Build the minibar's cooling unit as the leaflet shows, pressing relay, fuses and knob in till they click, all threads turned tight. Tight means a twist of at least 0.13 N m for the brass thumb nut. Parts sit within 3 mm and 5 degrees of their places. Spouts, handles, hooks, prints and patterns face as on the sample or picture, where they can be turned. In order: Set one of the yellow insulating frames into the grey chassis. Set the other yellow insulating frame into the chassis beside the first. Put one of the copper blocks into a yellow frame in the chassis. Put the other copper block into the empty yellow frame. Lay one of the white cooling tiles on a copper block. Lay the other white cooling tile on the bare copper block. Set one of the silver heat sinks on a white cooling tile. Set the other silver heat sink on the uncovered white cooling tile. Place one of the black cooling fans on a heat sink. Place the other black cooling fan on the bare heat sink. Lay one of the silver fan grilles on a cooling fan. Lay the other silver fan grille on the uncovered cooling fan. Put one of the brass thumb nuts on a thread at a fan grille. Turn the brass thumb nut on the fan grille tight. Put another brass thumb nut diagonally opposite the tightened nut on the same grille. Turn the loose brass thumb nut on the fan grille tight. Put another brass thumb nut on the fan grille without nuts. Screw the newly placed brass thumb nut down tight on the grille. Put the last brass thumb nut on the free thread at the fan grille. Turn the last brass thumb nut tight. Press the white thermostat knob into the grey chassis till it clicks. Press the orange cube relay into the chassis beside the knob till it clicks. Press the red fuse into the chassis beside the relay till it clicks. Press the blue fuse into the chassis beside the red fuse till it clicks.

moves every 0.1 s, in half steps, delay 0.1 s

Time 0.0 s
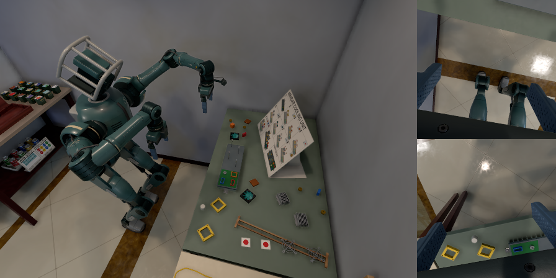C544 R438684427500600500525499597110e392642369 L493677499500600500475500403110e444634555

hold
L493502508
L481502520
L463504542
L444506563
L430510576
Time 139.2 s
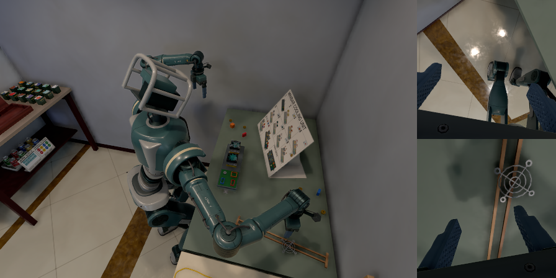C544 R574733352500600500488500401069e508674319 L480684543500600500552500414110e408645559

R520538439
R509536469
R505522491
R502508499
hold
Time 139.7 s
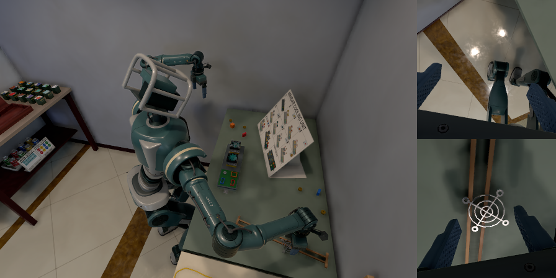C544 R578741341500600500488500401069e508674319 L480684543500600500552500414110e408645559

hold
R498508501
R496516500
R496526500
R496530500
R498526501
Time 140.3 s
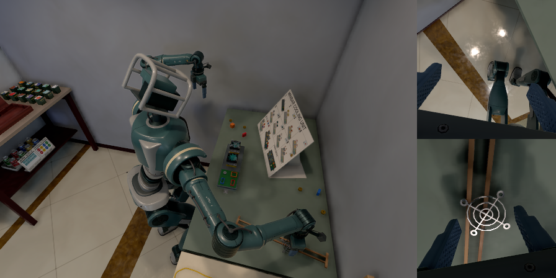C544 R577745341500600500488500401069e508674319 L480684543500600500552500414110e408645559

R498518501
R500508500
hold
hold
R500500500500500500460
R500500500500500500460
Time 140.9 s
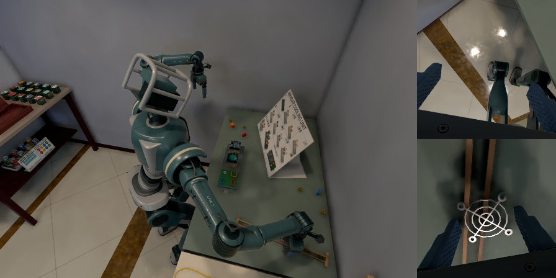C544 R577748341500600500488500401069e508674319 L480684543500600500552500414110e408645559

R500500500500500500460
R500500500500500500460
R500500500500500500490
R500500500500500500490
R500500500500500500490
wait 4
R500484500
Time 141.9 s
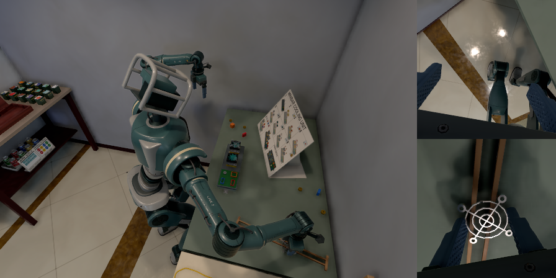C544 R577748341500600500488500401052e508674319 L480684543500600500552500414110e408645559

R498466505
R488450530
R474444557500502500500
R465450579500504500500
R461464590e501506502 Le498500501
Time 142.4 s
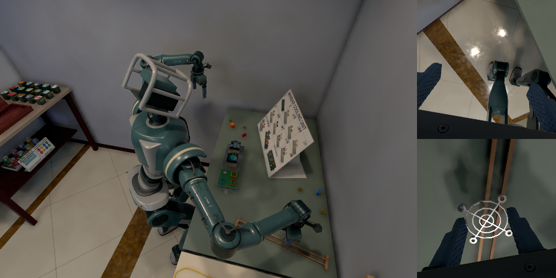C544 R573737349500600500487500401052e506674318 L480684543500600500552500414110e408645559

R457476596501504502500
R456480597
R454482598503504501500
R455484600
R456486597500504500500
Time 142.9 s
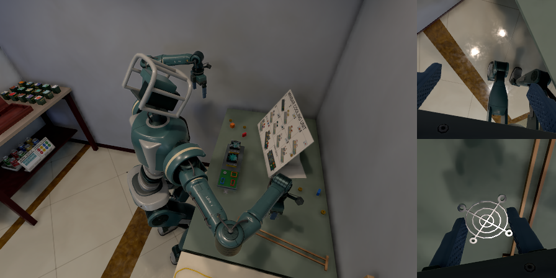C544 R562731374500600500484500401052e509674320 L480684543500600500552500414110e408645560

R456486597
R456484597501504502500
R456484597503504501500
R456484597
R457484599500504500500e568488563 Le500500500
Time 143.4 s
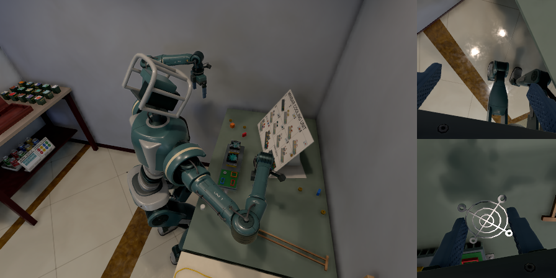C544 R550727400500600500481500402052e522673329 L480684543500600500552500414110e408645560

R457486599e570482575
R456486597500504500500
R454486598501504502500
R456486597503504501500
R456486597502504499500
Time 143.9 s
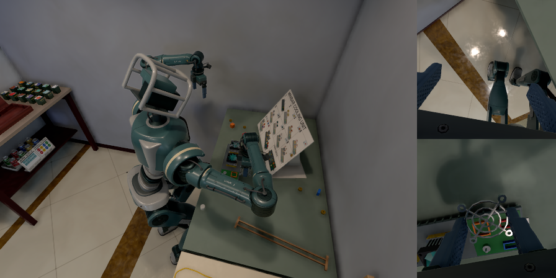C544 R538723426500600499478499403052e540670349 L480684543500600500552500414110e408645559

R456488597500504500500
R457494596500504500500e533484606
R460500588
R470506566502502499500
R482512540
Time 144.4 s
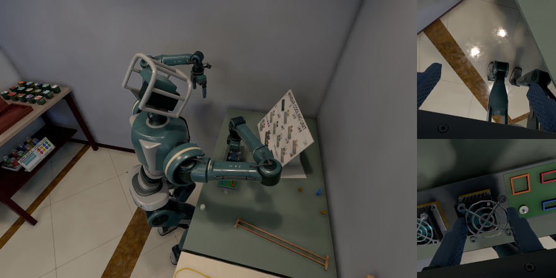C544 R527721450500600499475499403052e550667377 L480684543500600500552500414110e408645559

R493510517
R498504505
hold
hold
R500502500
R502504499
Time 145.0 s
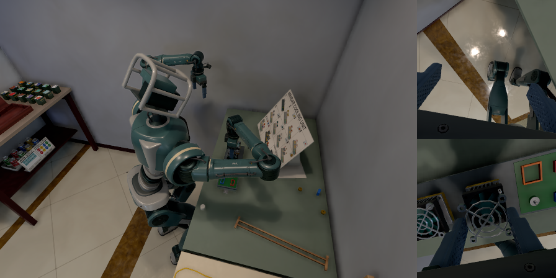C544 R525723454500600500474500403052e551667384 L480684543500600500552500414110e408645559

R502508499
R502510499
R502510499
R502510499
R502510499
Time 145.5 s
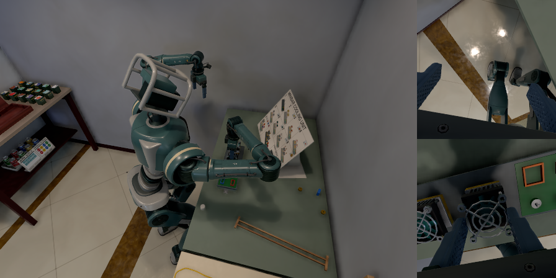C544 R526725454500600500474500403052e551669384 L480684543500600500552500414110e408645559

R500512500
R500512500
R500512500
R500510500
R500510500
